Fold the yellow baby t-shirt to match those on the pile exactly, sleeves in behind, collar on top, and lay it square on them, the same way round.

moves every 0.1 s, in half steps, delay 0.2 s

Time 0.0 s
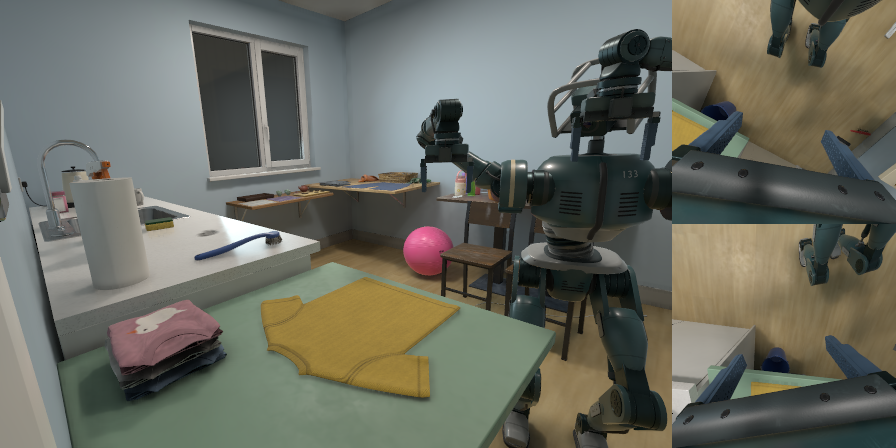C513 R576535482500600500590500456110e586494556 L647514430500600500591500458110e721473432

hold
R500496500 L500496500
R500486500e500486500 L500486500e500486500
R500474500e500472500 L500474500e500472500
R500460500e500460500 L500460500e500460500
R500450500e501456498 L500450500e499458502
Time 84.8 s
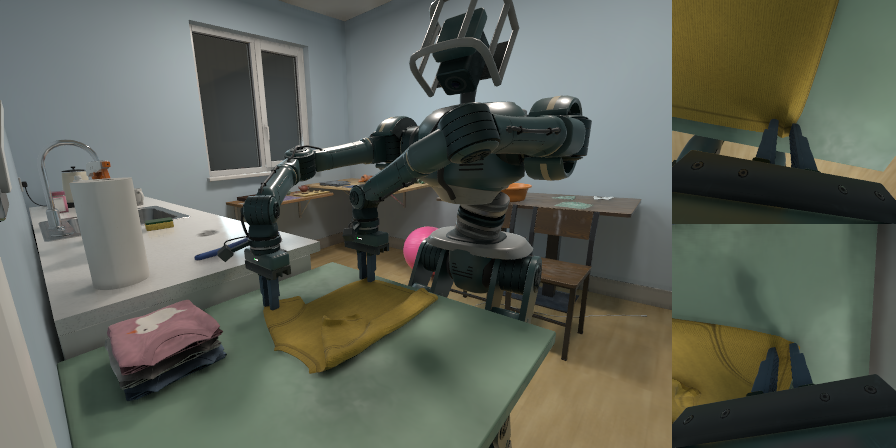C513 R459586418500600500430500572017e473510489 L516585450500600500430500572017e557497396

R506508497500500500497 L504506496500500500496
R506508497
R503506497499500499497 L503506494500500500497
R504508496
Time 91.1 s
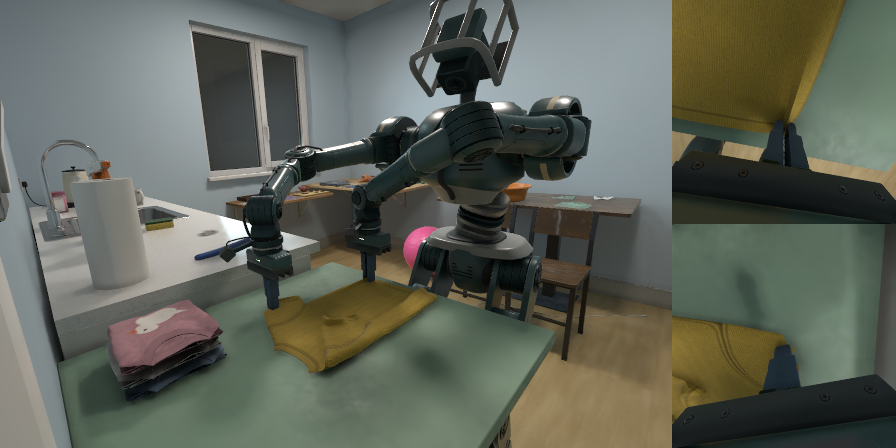C513 R461586417500600500430500572003e474510488 L517585449499600500430500572005e558496395

R500494503500500500518
R503496503
R503498506
hold
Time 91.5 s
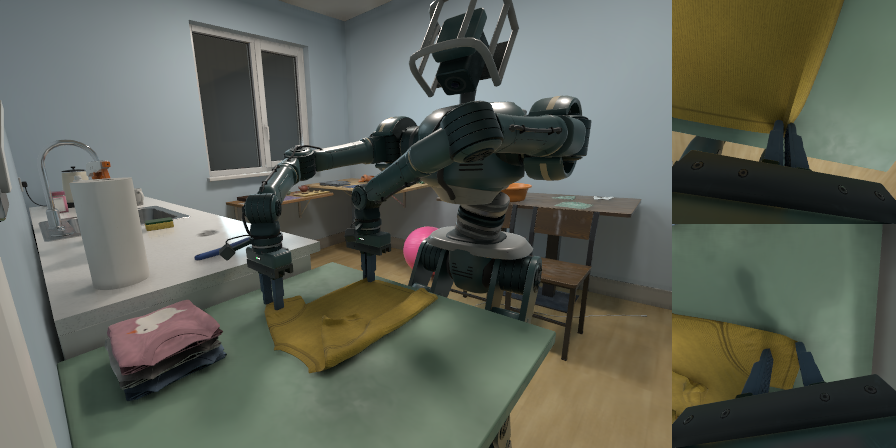C513 R461584417500600500430500572034e473509489 L517585449499600500430500572005e558496395

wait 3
R500502500
R503506500
R504512501
R504512501
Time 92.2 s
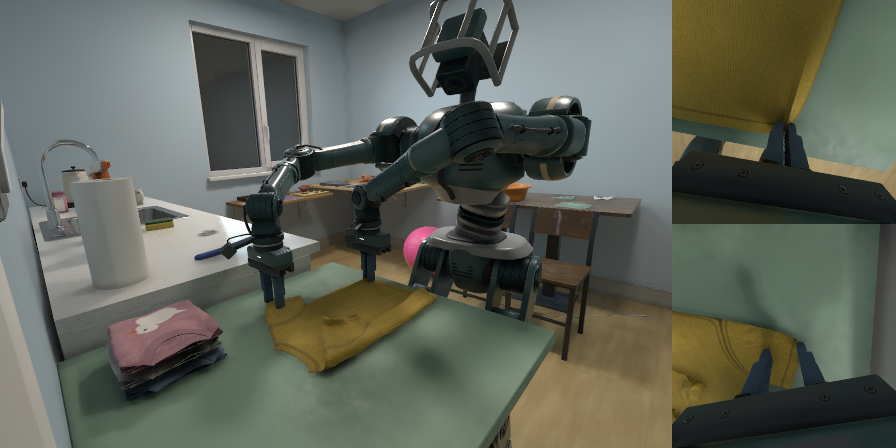C513 R461584418500600500430500572034e473509490 L517585449499600500430500572005e558496395

R501510501
R500510500
hold
hold
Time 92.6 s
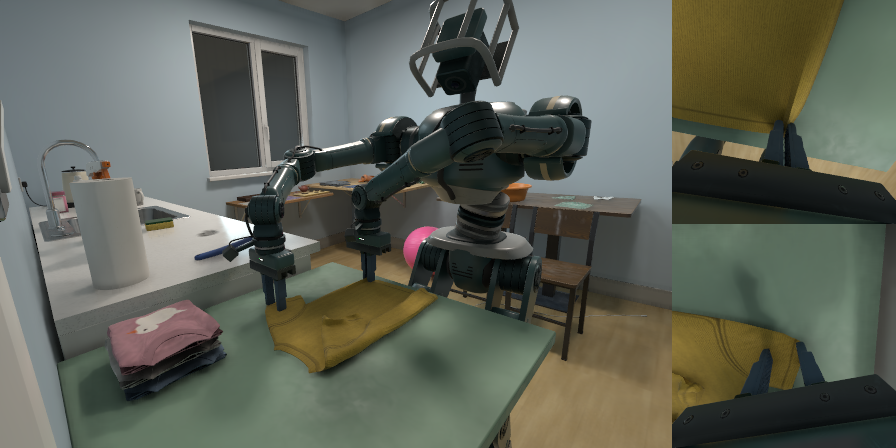C513 R462586418500600500430500572034e473510490 L517585449499600500430500572005e558496395

R501508501500500500496
R503508500
R501508499501500499493
R503508497
R503508497500500500496
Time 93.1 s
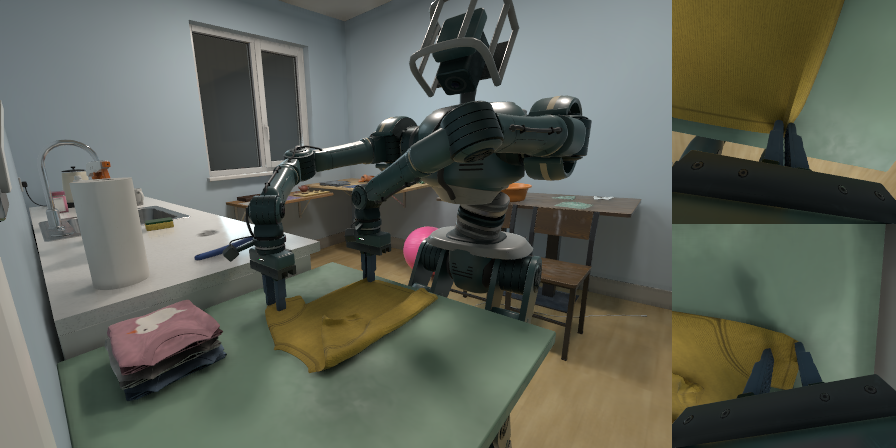C513 R462586418500600500430500572027e473510490 L517585449499600500430500572005e558496395

hold
R503508500500500500496
R504508498
R503508497500500497495
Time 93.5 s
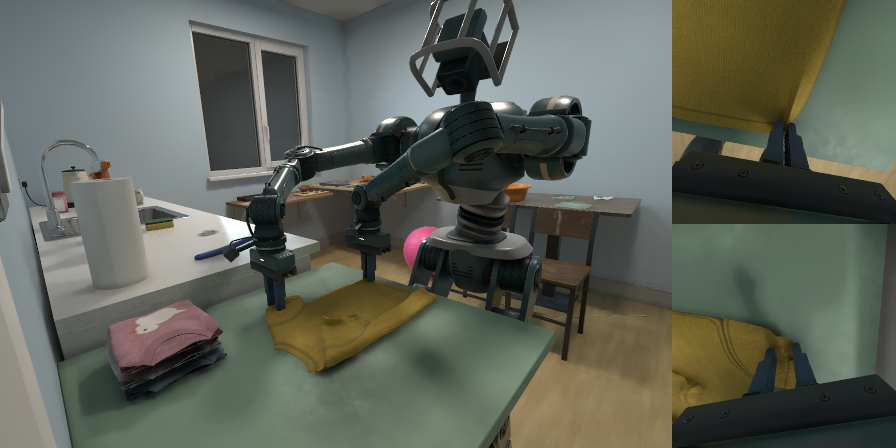C513 R462586418500600500430500572019e473510489 L517585449499600500430500572005e558496395

R504508496
R503508497500500500496
R504508498
R504508498500500500497
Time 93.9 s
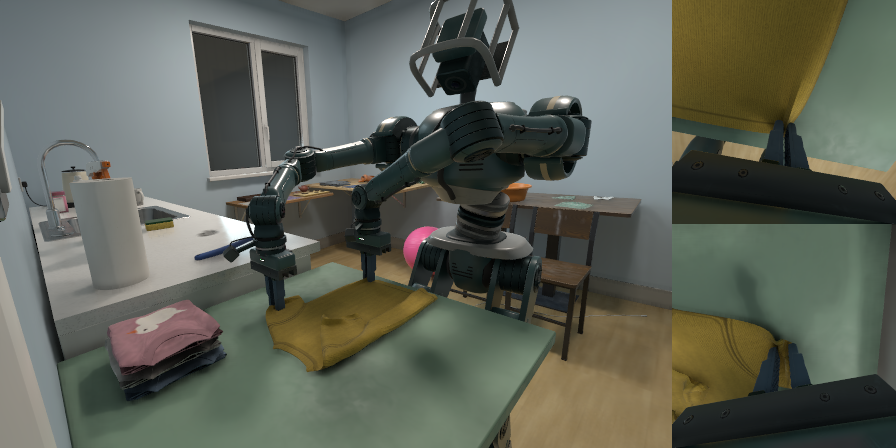C513 R463586417500600500430500572011e474510489 L517585449499600500430500572005e558496395

hold
R503508497501500499495
hold
hold
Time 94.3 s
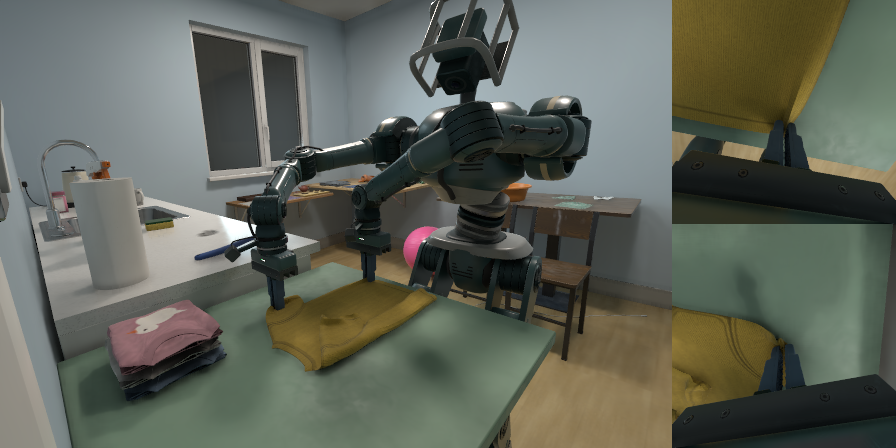C513 R463586417500600500431500572004e474510489 L517585449499600500430500572005e558496395

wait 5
R503504500 L501504499
R503500500499498499500 L503502497
R500494500 L503500497
R500490500 L500498497501500501500
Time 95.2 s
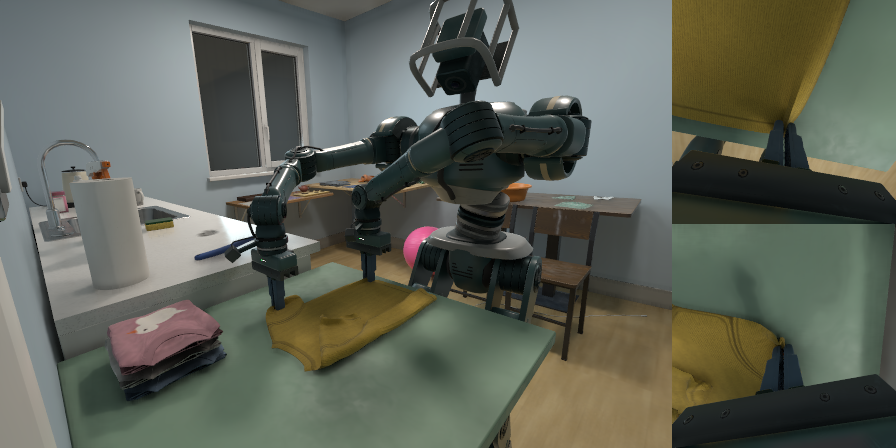C513 R464586417500600500431500572003e474510488 L517585449499600500430500572005e558496395

R501484499501500501500 L501494499504500504500
R503482497 L501492499506500506500
R504478496 L501492499506500506500
R506474494501500501500 L501490499506500506500
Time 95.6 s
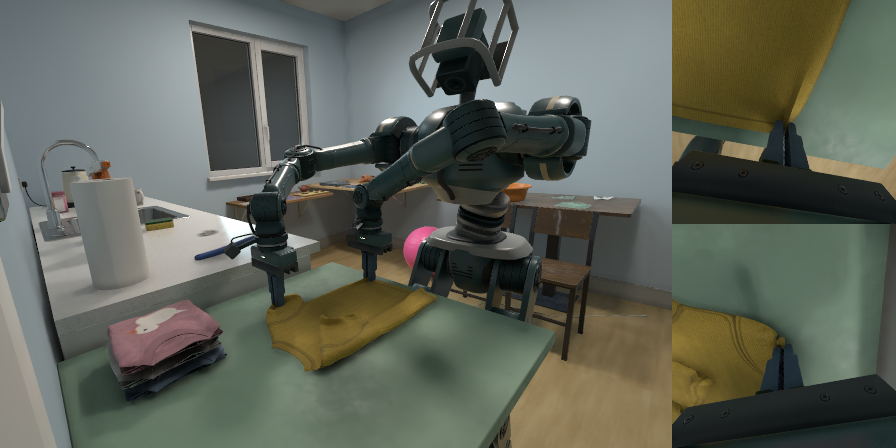C513 R464583416500600500430500572003e473509489 L518584448498600502431497572005e559496394

R507470493 L501488499507500507500
R511468488 L503488497509500508500
R512470487501498501500 L504488496509500508500
R515472487 L506488494507500507500
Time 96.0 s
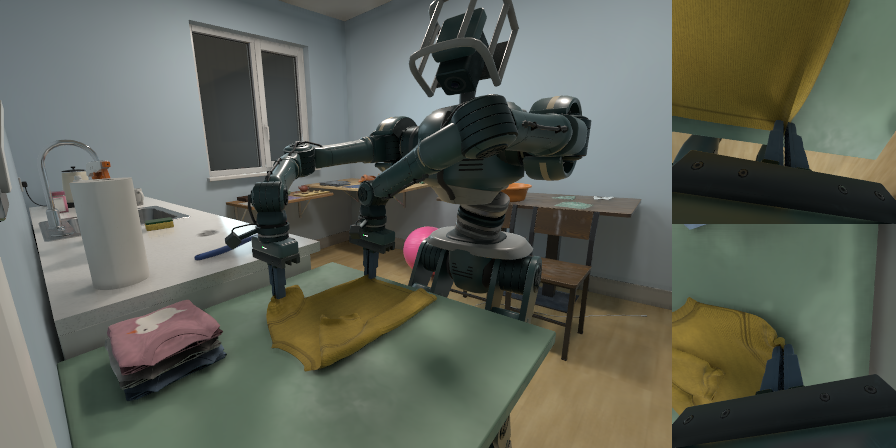C513 R465578415499600501430499572003e473507488 L518582448493600507431490572005e561495390

R517474485501500501500 L506488494507500507500
R518474481501500501500 L506490494509500508500
R521476478501500501500 L507492493509498508500
R521478478501500501500e511482474 L508492491509500508500
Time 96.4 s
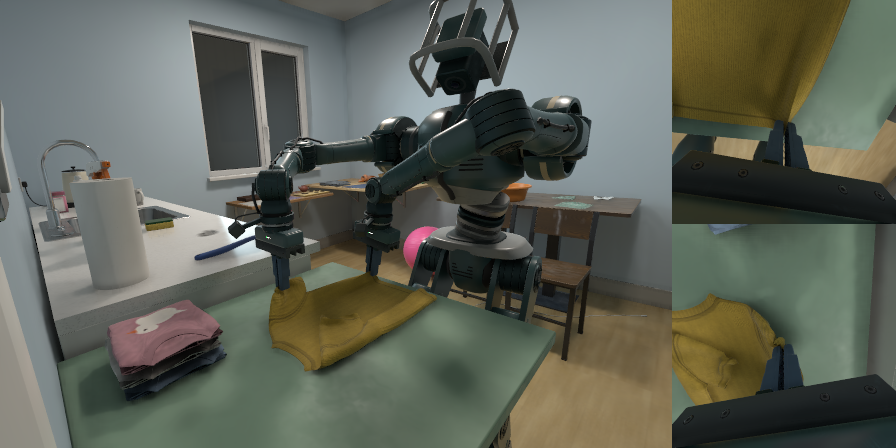C513 R468572412498600502430498571003e474504486 L519580447488598512432483571005e565493385

R524480478501500501500 L507494490507500507500
R523482475501500501500 L508494491509500508500
R526488475 L511496491509500508500
R525488474501500501500 L510494490509500508500
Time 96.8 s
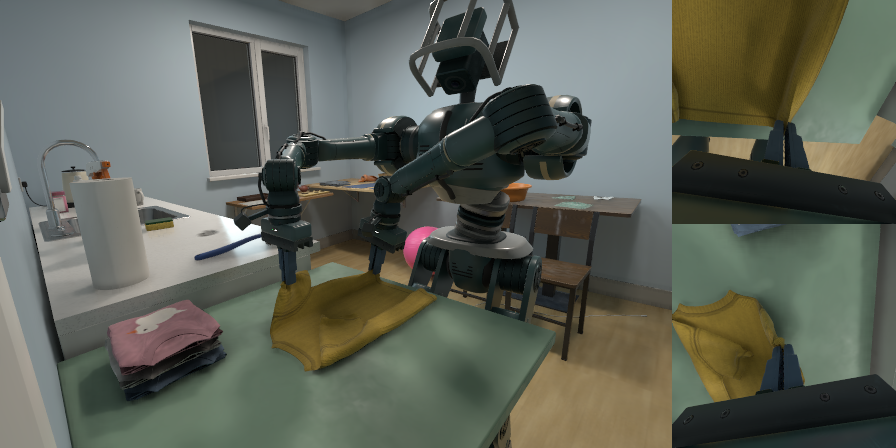C513 R473567407497600503430496571003e477501481 L521578445482597518433475569005e570493380

R528490474 L510496490507500507500
R526492473501500501500 L510498490507500507500
R526496473 L510498490509500508500
R526498473501500501500 L510498490509500508500
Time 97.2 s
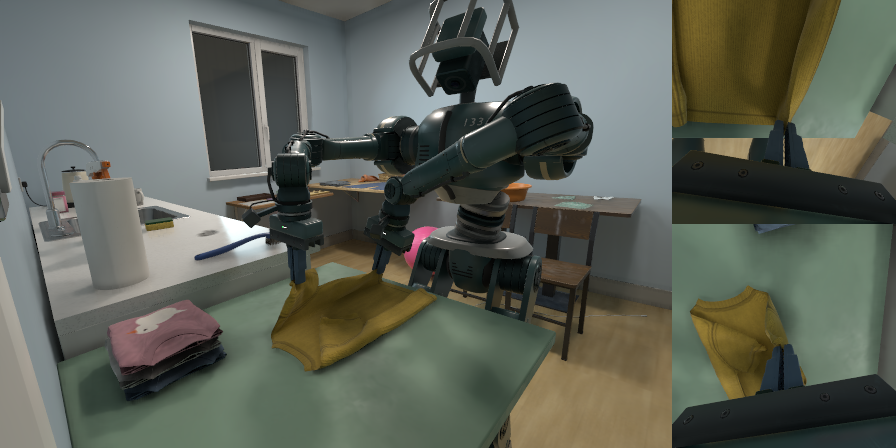C513 R478565402497600504430495571003e480500475 L523577443477594524434467568005e575494375

R528502474 L508500491509500508500
R528504474501500501500 L508502491509500508500
R525508474501500501500 L508504491509500508500
R525510474503498503500 L511504491509500508500e527504484
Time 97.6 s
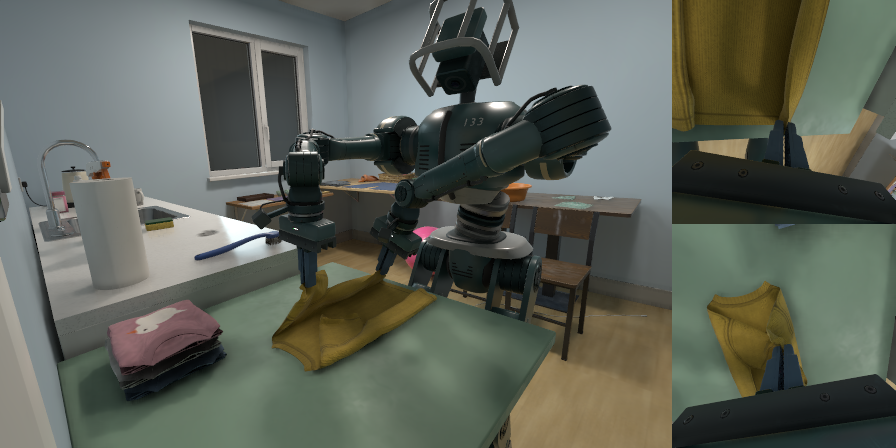C513 R484564396496600505430494572003e484500469 L525577441471591530437458565005e581495370

R525514477 L508504491507500507500e527508484
R524514478 L508502491507500507500e529514484
R521516478e524506478 L507506493509500508500e528516485
R519516480501500501500e528500474 L507506493509500508500
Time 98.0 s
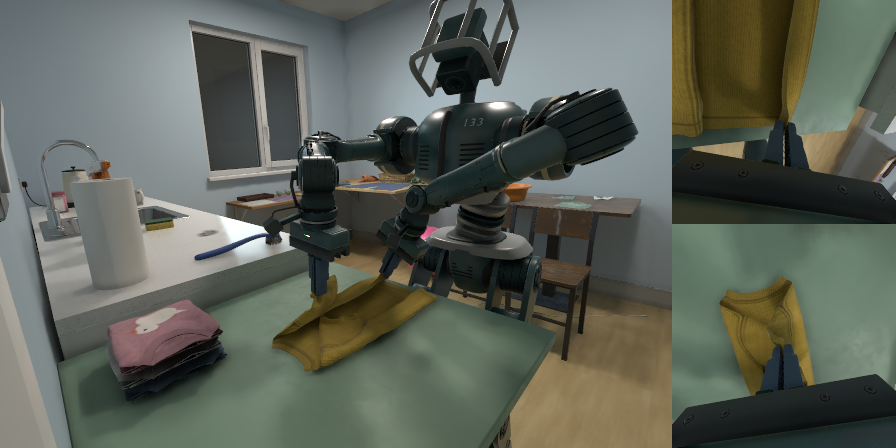C513 R489567391494600506430492571003e490502463 L527578440466587535439451563005e587497367

R518520481 L506508494509500508500
R517526485500500503500 L506510494509500508500
R512524487500500503500 L504508496509500508500
R511524488501500501500 L504508496507500507500
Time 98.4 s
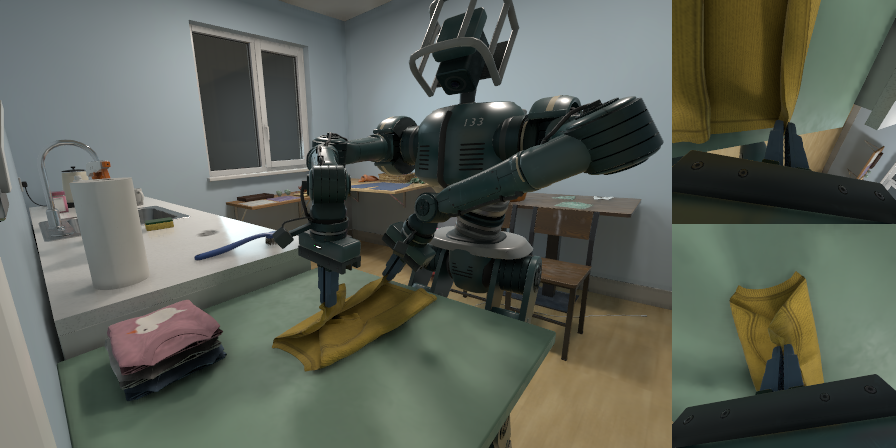C513 R493570387494600507430491571003e495503458 L528579438461583540442444559004e592501364

R510522490501500501500 L503508497507500507500
R507522493501500501500 L501508496507500507500
R504520496 L501508499506500506500
R503516497 L501506499504500504500
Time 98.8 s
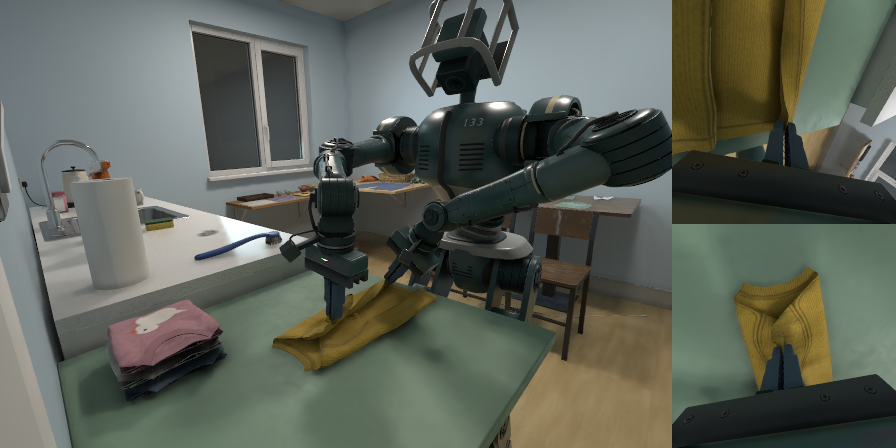C513 R495575385492599508430489571003e500507455 L529581437457578545445438556004e597505362

R501512499 L500504500504500504500
R500510500501500501500 L500504500
R500508500 L500502500503500503500
hold
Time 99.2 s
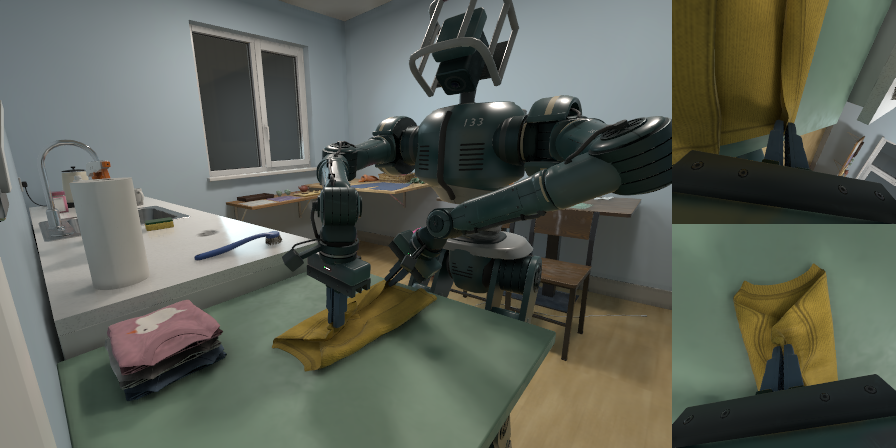C513 R496578384492599508430489571003e502509454 L529582437454575547448434554004e600507361

R500502500
L500500500
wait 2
R499498501
R499496501
R497492503501500501500
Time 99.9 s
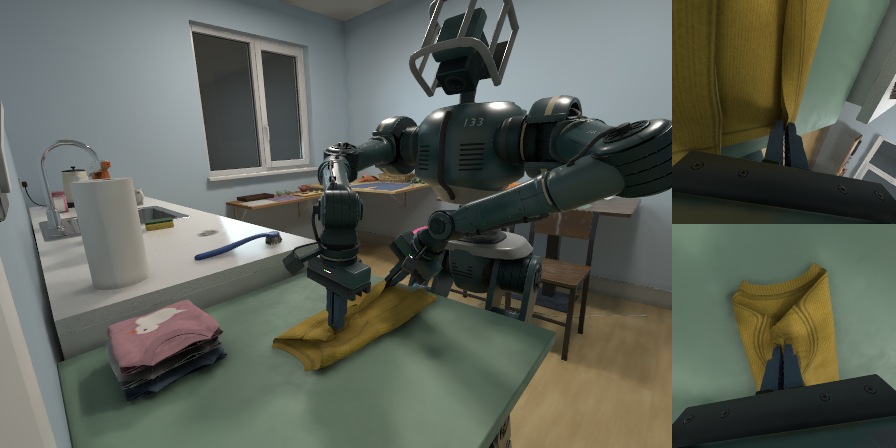C513 R496579384492599509430488571003e502509453 L529582437454574548448433553004e601508361

R496490504
R492488506503500503500
R490486507503500503500
R489486509503500503500
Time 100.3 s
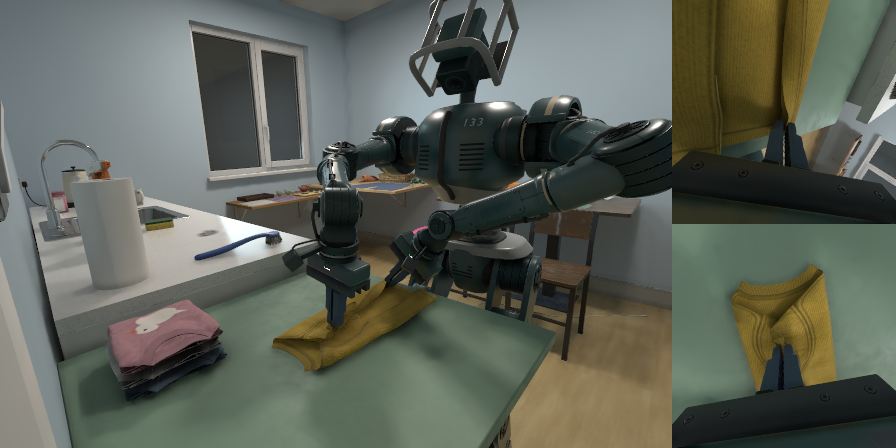C513 R495578385491599509431487571003e502509454 L529582437454574548448433553004e601508361

R486484509503500503500
R485486510504500504500
R486488512
R486490514
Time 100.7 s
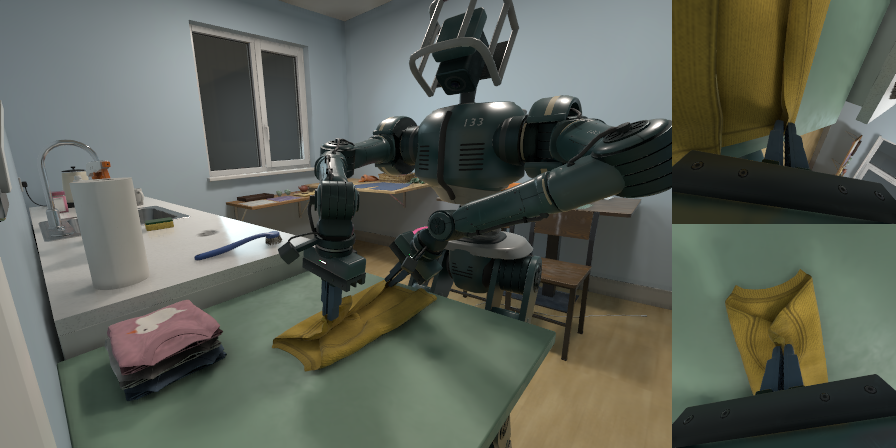C513 R493575386489599511431485571003e500507454 L529582437454574548448433553004e601508361

R482488516
R479490516
R479492516
R483494515
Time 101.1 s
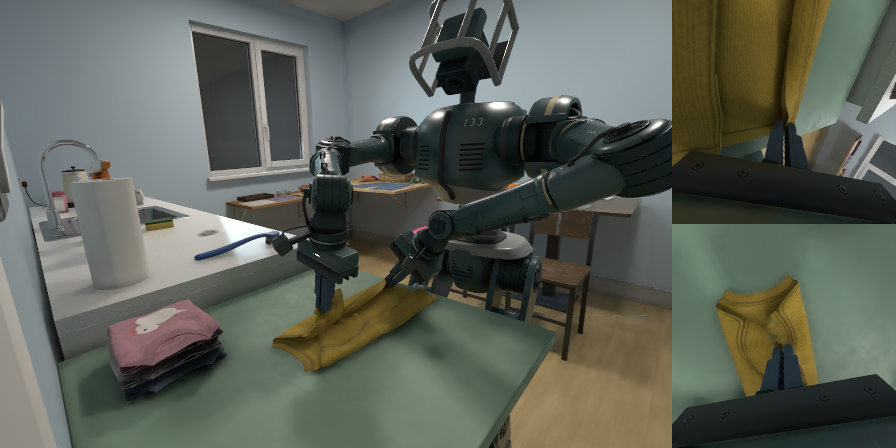C513 R490573389488599512431483570003e497505457 L529582437454574548448433553004e601508361

R489496512
R496500504503500503500
R501506499504500504500
R507512493506500506500
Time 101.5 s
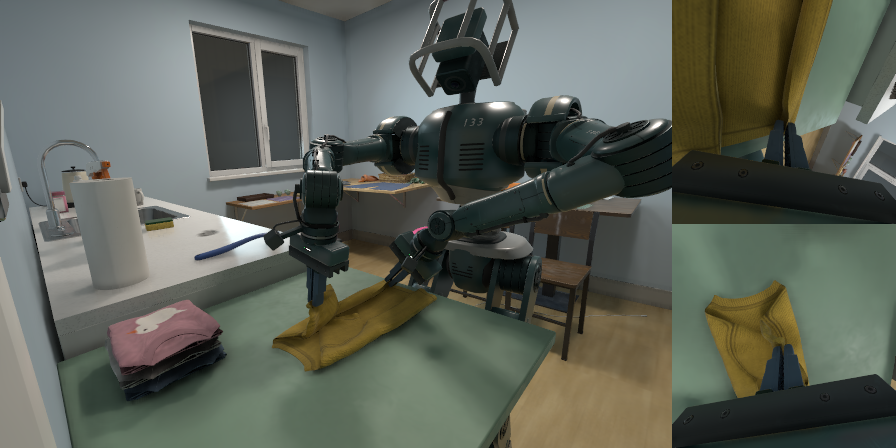C513 R486571392488599512431483571003e493504460 L529582437454574548448433553004e601508361

R510518490506500506500
R510520490506500506500
R508518491506500506500
R508516491504500504500
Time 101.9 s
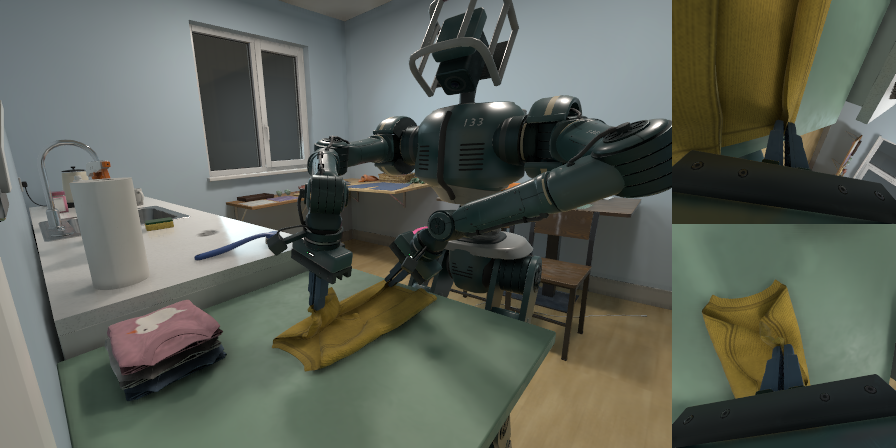C513 R487573391485598516432478570003e497506456 L529582437454574548448433553004e601508361

R508514494503500503500
R504514496503500503500
R503512497
R503508497
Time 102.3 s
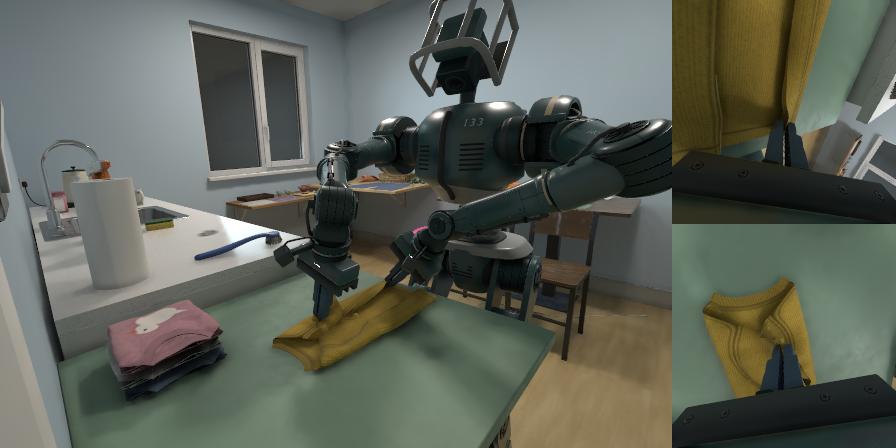C513 R489577389482597519433474569003e503508453 L529582437454574548448433553004e601508361

hold
hold
R500500500501500501500
hold
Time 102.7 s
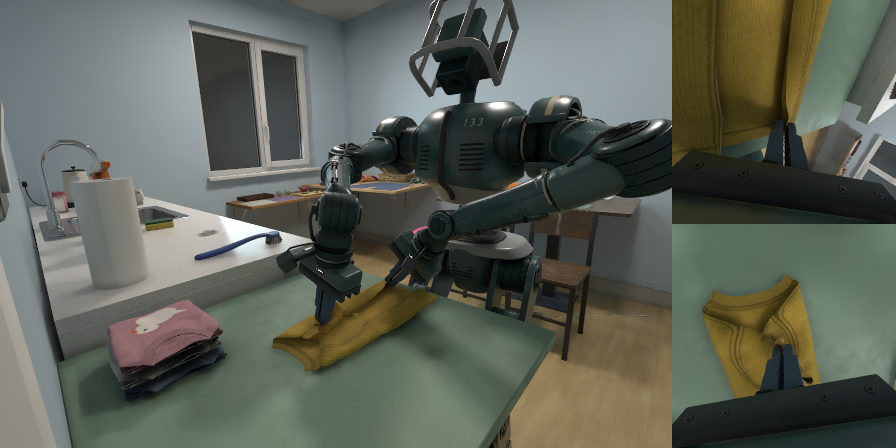C513 R490579389481596520433473569003e505510451 L529582437454574548448433553004e601508361

hold
R500500500
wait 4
R499496501499500499500
R497490503
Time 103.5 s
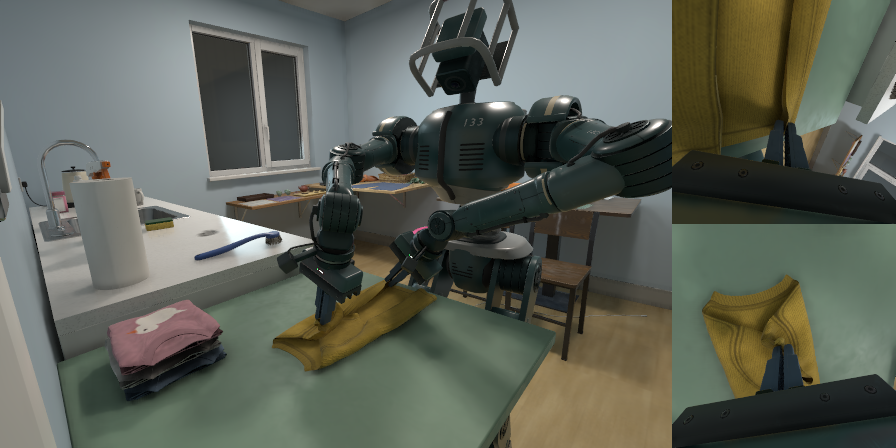C513 R490579389481596520433472569003e506510451 L529582437454574548448433553004e601508361

R496482504497500497500e479480513
R494476506496500496500
R489470512494500494500
R486468514493500493500
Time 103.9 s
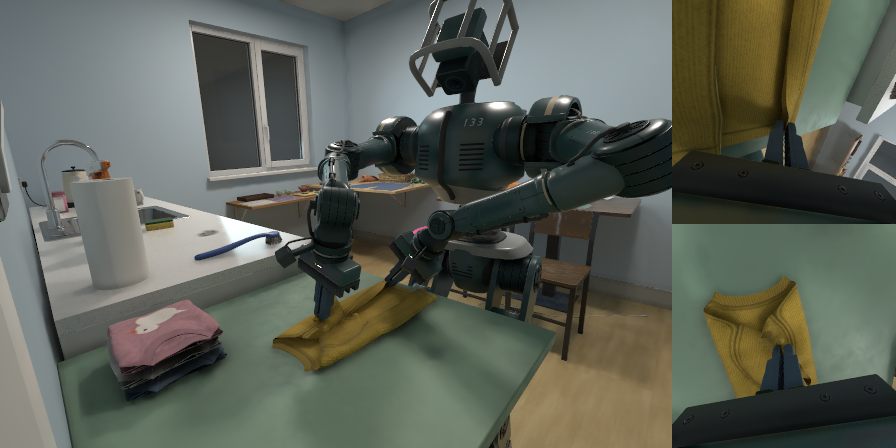C513 R489576389482597518433475569003e503508453 L529582437454574548448433553004e601508361

R485470516493500493500
R483474515493500493500
R482476516491500492500
R481478520491500492500
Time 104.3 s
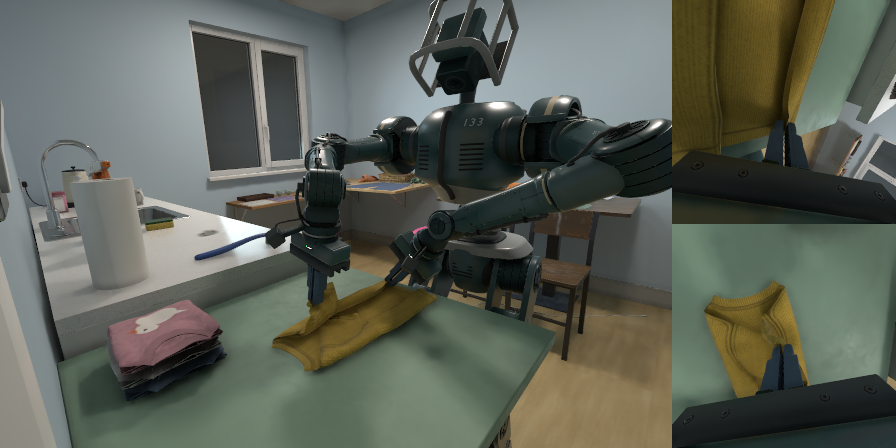C513 R486570392487598513432481571003e495503458 L529582437454574548448433553004e601508361

R478482523491500492500
R477486525491500492500
R477490525493500490500
R477496525493500490500e470496540
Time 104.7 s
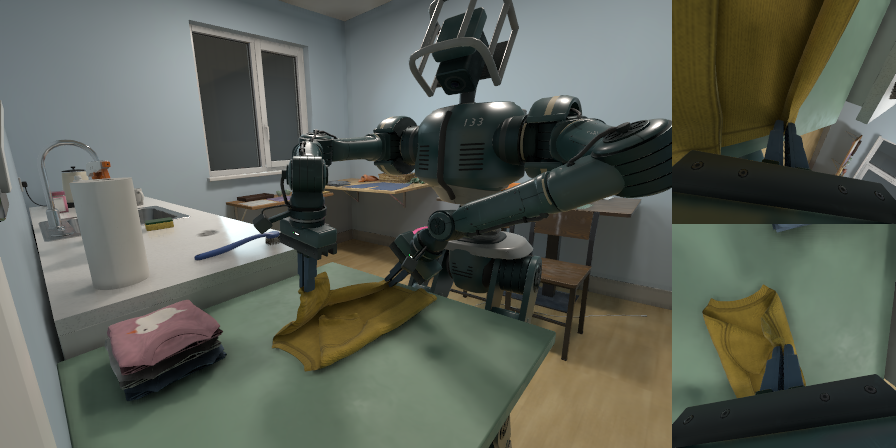C513 R482566396493599507431490572003e487501466 L529582437454574548448433553004e601508361

R479502522493500493500e474498536
R481504520494500494500e478500532
R486504514496500496500
R492500509
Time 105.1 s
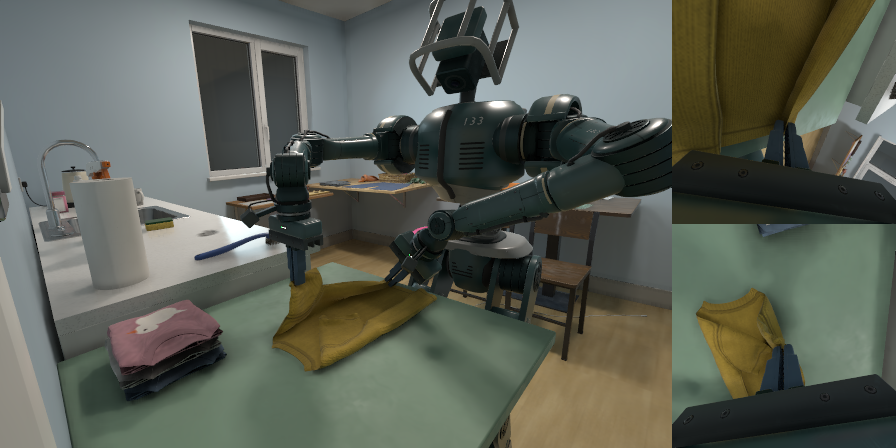C513 R477565401498600502431498572003e480500474 L529582437454574548448433553004e601508361

R497500503
R503500497
R507500493501500501500
R511500488503500503500
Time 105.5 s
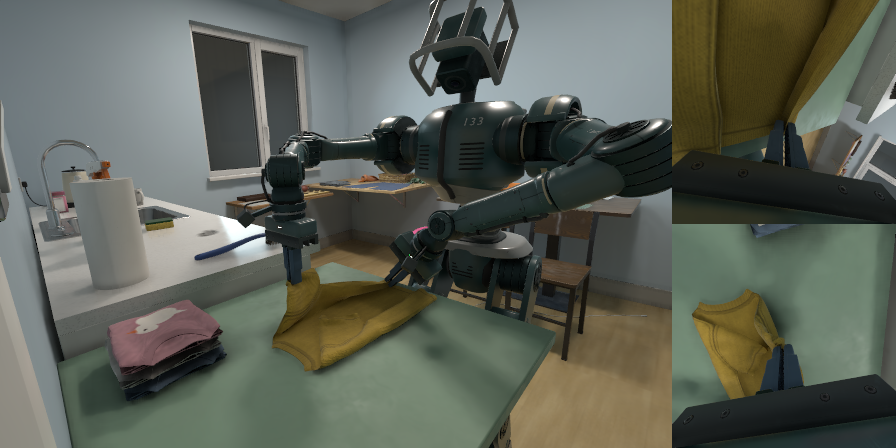C513 R476565403500600500431500572003e478500478 L529582437454574548448433553004e601508361

R514502486504500504500
R517502483506500506500
R518502481507498507500
R518502481507498507500
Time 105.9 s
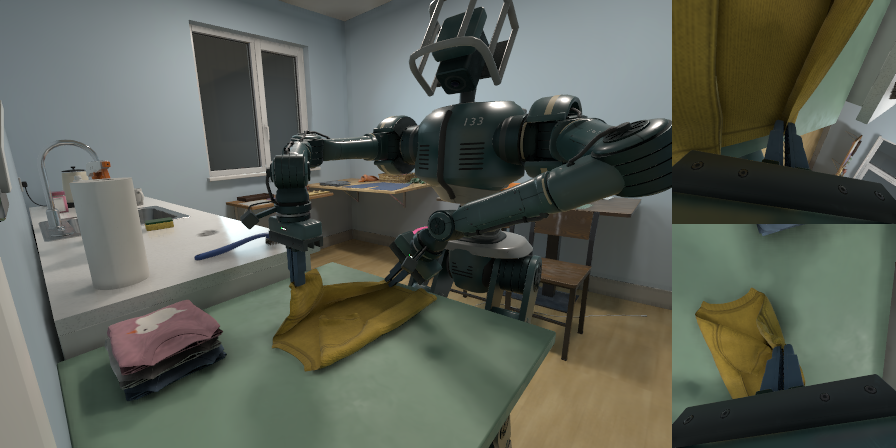C513 R478565401497600503431496572003e480500475 L529582437454574548448433553004e601508361

R518502481504500507500
R518504481504500507500
R517508483506500506500
R519512483507500507500
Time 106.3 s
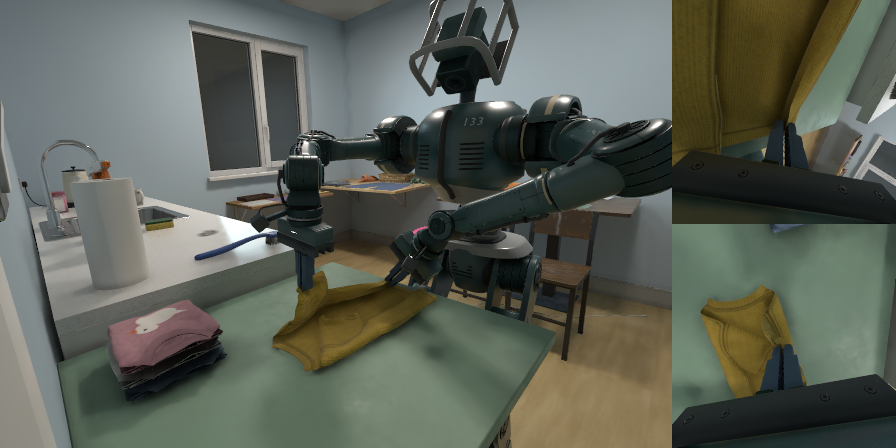C513 R482566397492599507431490571003e485501468 L529582437454574548448433553004e601508361

R518516484507500507500
R517518483506500506500
R514520486506500506500
R514520486506500506500
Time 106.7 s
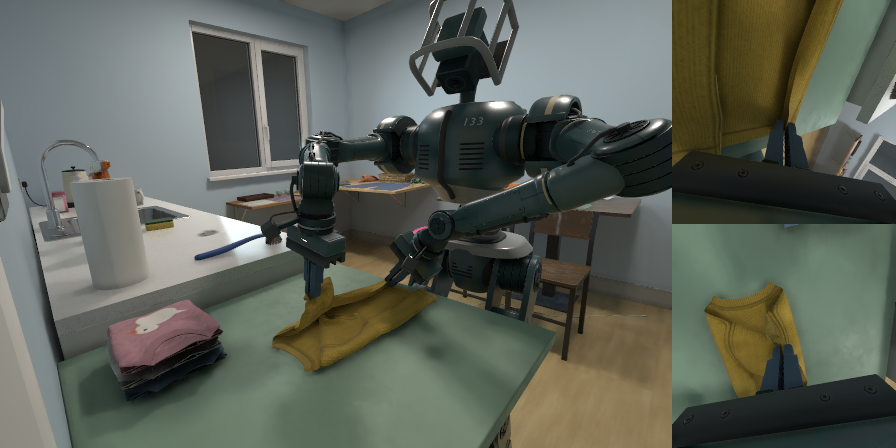C513 R486568393488599512431483571003e491502462 L529582437454574548448433553004e601508361

R512522487506500506500
R511522488506500506500
R510524493506500506500
R508524494504500504500
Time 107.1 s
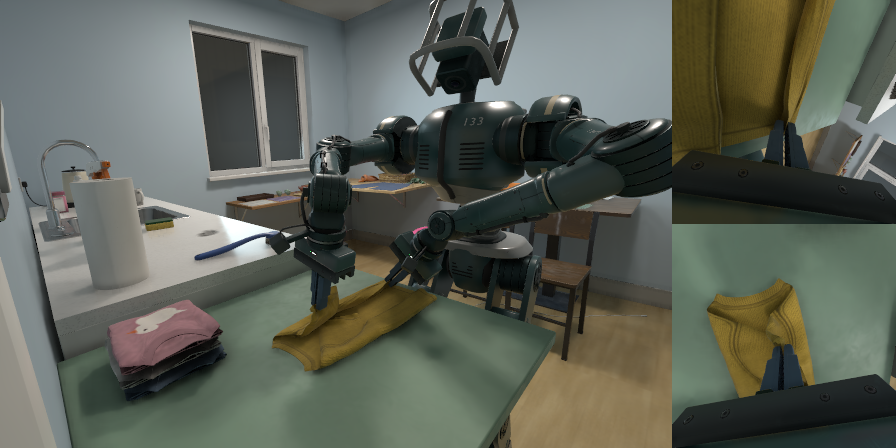C513 R488573390484597516432478570003e498505456 L529582437454574548448433553004e601508361

R506522494503500503500
R504516496502500504500
R503512497
R503508497501500501500
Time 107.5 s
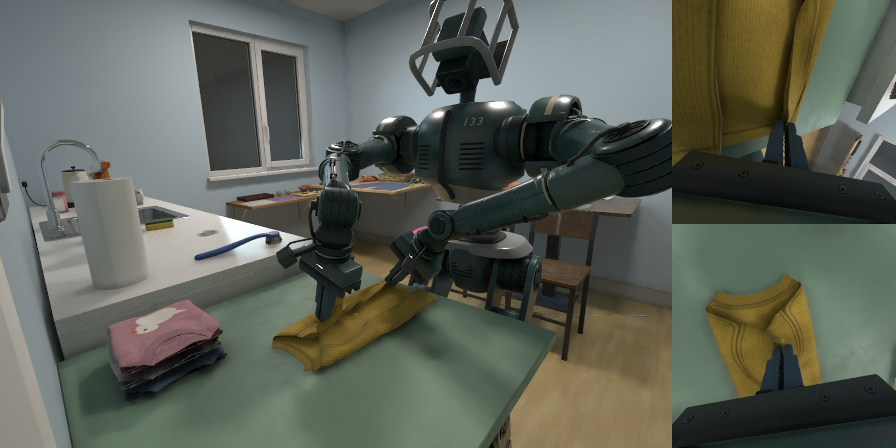C513 R490577389482597519433474569003e504508452 L529582437454574548448433553004e601508361

R501504499
hold
hold
hold
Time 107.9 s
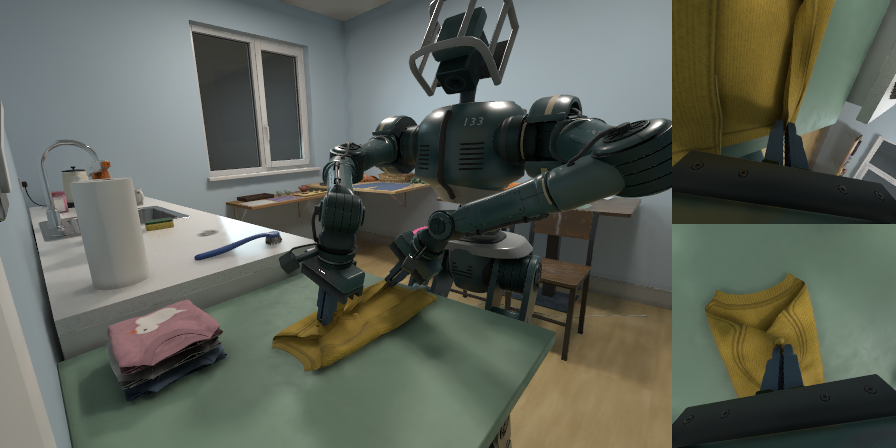C513 R490579388481596519433473569003e506510451 L529582437454574548448433553004e601508361

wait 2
R497500503499500499510 L499500501494500494505
R496498504497498497508 L497498503488500489507
R496498504496498496500 L496498504486500486500
R497500503494500494503 L497498503486500486503e457470517
